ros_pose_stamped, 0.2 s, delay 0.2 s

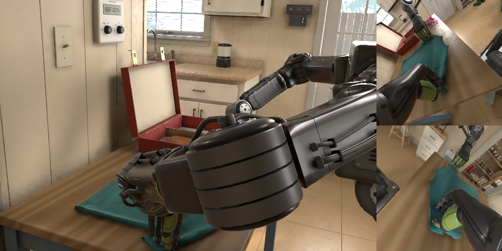R 375 -133 17, 0 4 -100, 9 100 4, 22, tips 16 29 124, 21 65 125, 4 66 125, -12 66 121, -27 68 109. L 390 215 21, 0 -3 -100, -9 100 -3, 0, tips 15 -44 122, 21 -56 125, 4 -55 125, -13 -51 122, -27 -53 109. Base. Camera 123 806 461, 36 -89 -27, -92 -38 4
right_pose: {position: {x: 0.3749, y: -0.1327, z: 0.0165}, orientation: {x: 0.043, y: 0.999, z: 0.019, w: 0.000}}
right_gripper: {position: 0.0216}
right_thumb: {thumb_x: 0.0156, thumb_y: 0.0288, thumb_z: 0.1242}
right_index: {index_x: 0.0213, index_y: 0.0652, index_z: 0.1255}
right_middle: {middle_x: 0.0040, middle_y: 0.0656, middle_z: 0.1251}
right_ring: {ring_x: -0.0124, ring_y: 0.0658, ring_z: 0.1213}
right_little: {little_x: -0.0272, little_y: 0.0677, little_z: 0.1092}
left_pose: {position: {x: 0.3898, y: 0.2151, z: 0.0213}, orientation: {x: 0.046, y: -0.999, z: 0.013, w: 0.001}}
left_gripper: {position: 0.0000}
left_thumb: {thumb_x: 0.0154, thumb_y: -0.0438, thumb_z: 0.1224}
left_index: {index_x: 0.0208, index_y: -0.0561, index_z: 0.1254}
left_middle: {middle_x: 0.0045, middle_y: -0.0546, middle_z: 0.1246}
left_ring: {ring_x: -0.0126, ring_y: -0.0512, ring_z: 0.1215}
left_little: {little_x: -0.0273, little_y: -0.0527, little_z: 0.1094}
base: {forward: 0.0000, left: 0.0000, turn_left: 0.000}

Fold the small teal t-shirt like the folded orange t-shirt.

right_pose: {position: {x: 0.3711, y: -0.1327, z: 0.0156}, orientation: {x: 0.044, y: 0.999, z: 0.019, w: -0.001}}
right_gripper: {position: 0.0246}
right_thumb: {thumb_x: 0.0169, thumb_y: 0.0266, thumb_z: 0.1244}
right_index: {index_x: 0.0212, index_y: 0.0652, index_z: 0.1255}
right_middle: {middle_x: 0.0039, middle_y: 0.0659, middle_z: 0.1254}
right_ring: {ring_x: -0.0124, ring_y: 0.0667, ring_z: 0.1213}
right_little: {little_x: -0.0271, little_y: 0.0676, little_z: 0.1092}
left_pose: {position: {x: 0.3872, y: 0.2151, z: 0.0212}, orientation: {x: 0.046, y: -0.999, z: 0.013, w: 0.001}}
left_thumb: {thumb_x: 0.0165, thumb_y: -0.0557, thumb_z: 0.1175}
left_index: {index_x: 0.0205, index_y: -0.0466, index_z: 0.1222}
left_middle: {middle_x: 0.0046, middle_y: -0.0517, middle_z: 0.1234}
left_ring: {ring_x: -0.0126, ring_y: -0.0498, ring_z: 0.1215}
left_little: {little_x: -0.0272, little_y: -0.0516, little_z: 0.1094}
base: {forward: -0.0001, left: 0.0000, turn_left: 0.000}
